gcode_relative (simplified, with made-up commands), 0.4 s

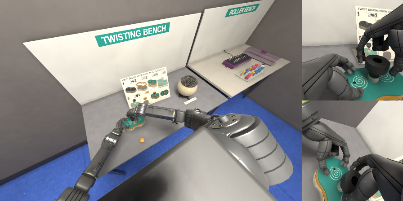R 501 -110 101, -1 -1 -100, 89 45 -1, 56, tips 6 4 104, 21 74 105, 5 72 105, -8 33 50, -18 34 45. L 502 -63 67, 9 -70 -71, -99 -2 -10, 39, tips 13 -14 104, 20 -67 105, 6 -65 105, -8 -34 56, -17 -33 50. Base. Head -31 52. Camera 114 -38 790, 53 -32 -79, -52 -85 0

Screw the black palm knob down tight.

T1 G91 G1 X1.5 Y-0.8 Z0.8 A0.1 B-0.3 C2.9 S54.9
T1 M100 (thumb) -0.5 1.9 -0.5
T1 M100 (middle) -0.3 0.0 -0.2
T1 M100 (ring) 0.1 -0.9 2.4
T1 M100 (little) -0.1 0.0 3.7
T2 G91 G1 X0.0 Y0.0 Z0.0 A0.0 B0.0 C0.0 S45.8
T2 M100 (thumb) 0.2 1.2 0.0
T2 M100 (middle) 0.1 -1.0 -0.1
